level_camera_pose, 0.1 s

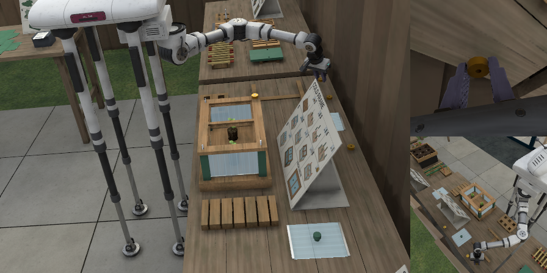R 440 1006 1866, 25 94 24, -72 2 69, 25. Base. Camera 1058, -6 56 82, 99 11 0
R610752717525594524428502569025 B500500500

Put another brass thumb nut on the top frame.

R607752710517594530411502546001
